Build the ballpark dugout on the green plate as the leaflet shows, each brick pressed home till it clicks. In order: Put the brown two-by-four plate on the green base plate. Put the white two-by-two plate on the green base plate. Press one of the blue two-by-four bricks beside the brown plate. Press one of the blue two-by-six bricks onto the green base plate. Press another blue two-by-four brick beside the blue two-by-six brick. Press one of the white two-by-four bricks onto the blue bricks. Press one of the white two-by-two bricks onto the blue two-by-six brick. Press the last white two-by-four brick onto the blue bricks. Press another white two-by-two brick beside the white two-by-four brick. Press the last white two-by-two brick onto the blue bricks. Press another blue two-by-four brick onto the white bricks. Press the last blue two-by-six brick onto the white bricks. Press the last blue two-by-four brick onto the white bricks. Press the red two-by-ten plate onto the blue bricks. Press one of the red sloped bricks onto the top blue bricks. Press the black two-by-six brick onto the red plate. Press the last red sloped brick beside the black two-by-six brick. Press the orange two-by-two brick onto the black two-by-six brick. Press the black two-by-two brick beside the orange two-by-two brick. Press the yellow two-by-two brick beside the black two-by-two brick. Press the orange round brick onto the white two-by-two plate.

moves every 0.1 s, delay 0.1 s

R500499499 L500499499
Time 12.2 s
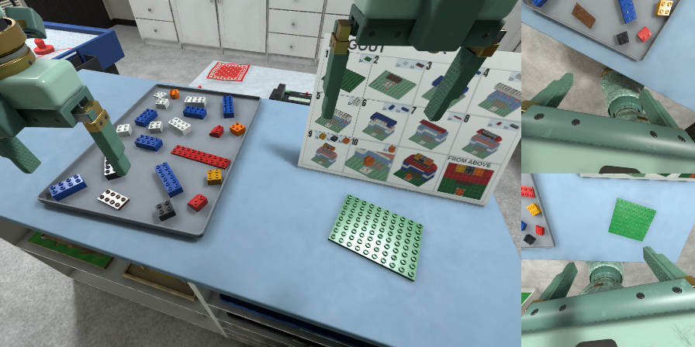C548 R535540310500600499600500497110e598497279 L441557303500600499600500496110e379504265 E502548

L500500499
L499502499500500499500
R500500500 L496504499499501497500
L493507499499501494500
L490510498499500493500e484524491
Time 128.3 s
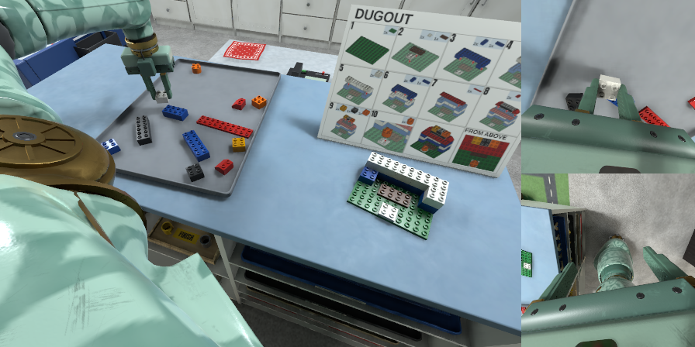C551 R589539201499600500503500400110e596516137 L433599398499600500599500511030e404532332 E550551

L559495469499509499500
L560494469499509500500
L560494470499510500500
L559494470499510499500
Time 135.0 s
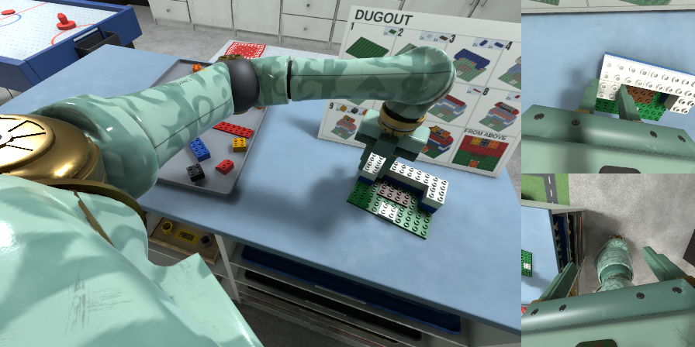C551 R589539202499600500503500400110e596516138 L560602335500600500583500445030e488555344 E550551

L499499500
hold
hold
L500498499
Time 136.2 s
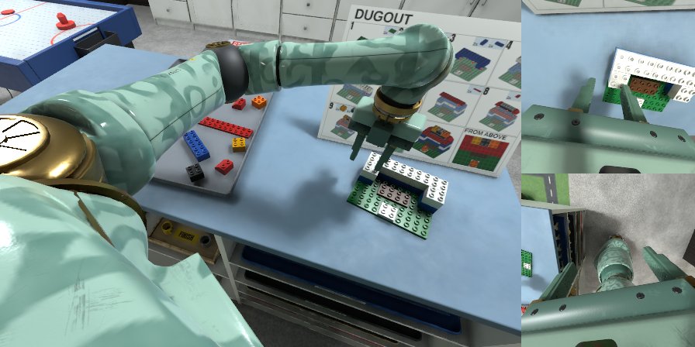C551 R589539201499600500503500400110e596516137 L553596335500600500583500444046e484551346 E550551

L444498507500503500500
L437497508500503500500
L434498508500503501500
L434499508500504501500
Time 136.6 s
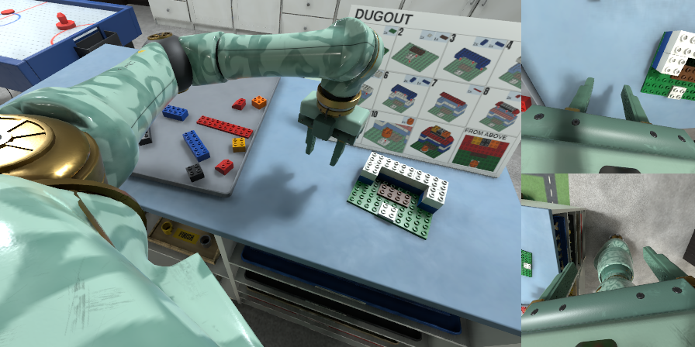C551 R589539201499600500503500400110e596516137 L528595338501600500580499440046e461550351 E550551

L434499508499504501500
L434499509499503501500
L433501509500503501500
L433502509500504501500
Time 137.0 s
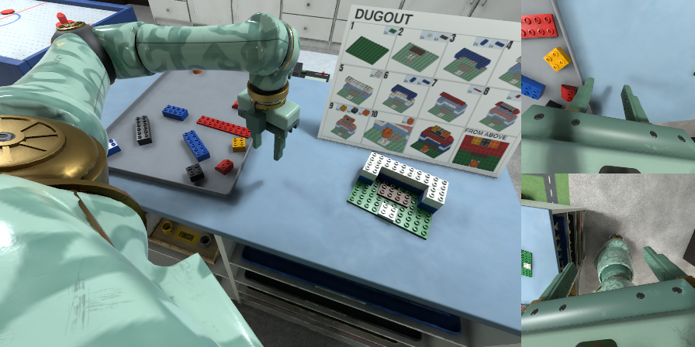C551 R589539201499600500503500400110e596516137 L500595342501600500577499436046e430545347 E550551

L434502509499504501500
L434503508500503501500
L434505508500503501500
L434505509500504501500
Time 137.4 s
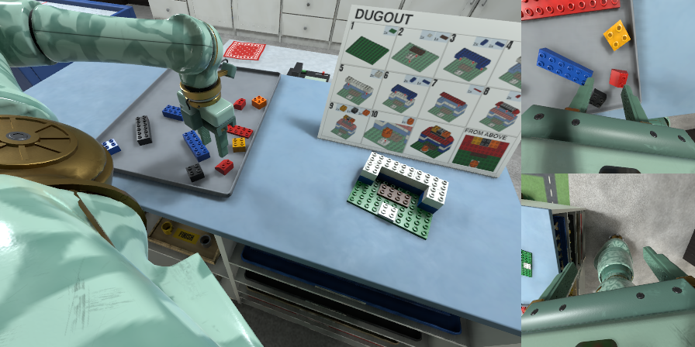C551 R589539201499600500503500400110e596516137 L471596346501600500573500432046e403531331 E550551

L434506509500504501500
L434506508500503501500e475485454
L434505508500503501500e479493457
L435504508500504500500e483497461
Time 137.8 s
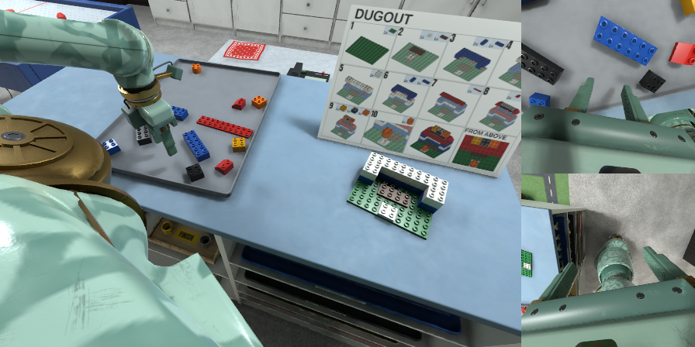C551 R589539201499600500503500400110e596516137 L441599350500600500570500428046e389519310 E550551

L436503508500504500500e487500466
L439503508500503501500e491503473
L448502507500503501500e494505481
L459501505e496505487
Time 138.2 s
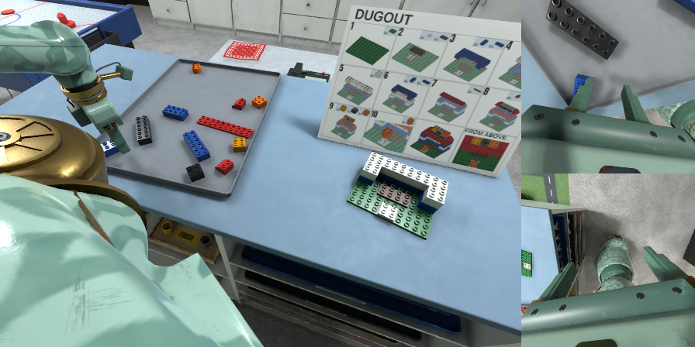C551 R589539201499600500503500400110e596516137 L414601353501600499566499425046e383520294 E550551

L472500503500501501500e498503494
L483499503e499502497
L492499502
hold
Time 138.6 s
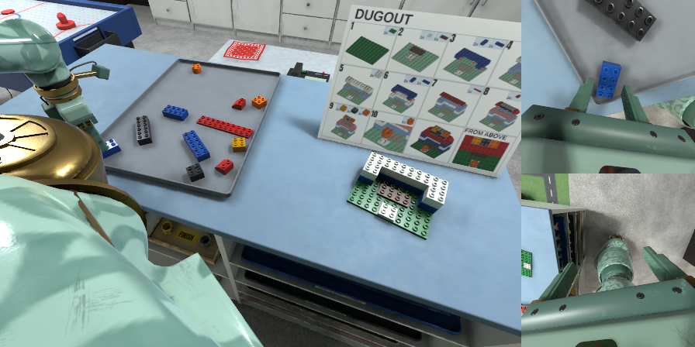C551 R589539201499600500503500400110e596516137 L403601355500600499565499424046e381521290 E550551

hold
hold
L500500500500501500500
L501500500
hold
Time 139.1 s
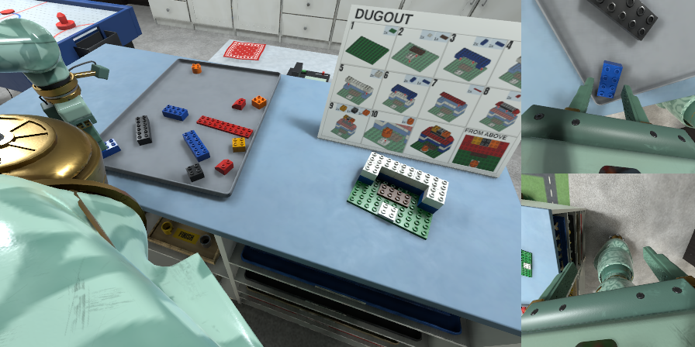C551 R589539201499600500503500400110e596516137 L403601355500600499564499423046e381521290 E550551

hold
hold
L500501500
L500503500
L500508499
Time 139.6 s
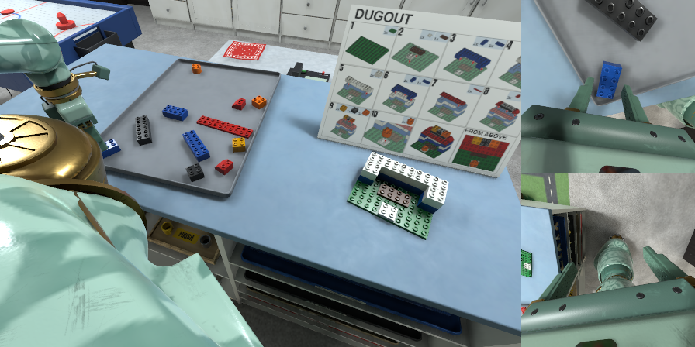C551 R589539201499600500503500400110e596516137 L403601355500600499564499423046e381521291 E550551

L500513499
L501512499
L500509500
L500505500500499500500
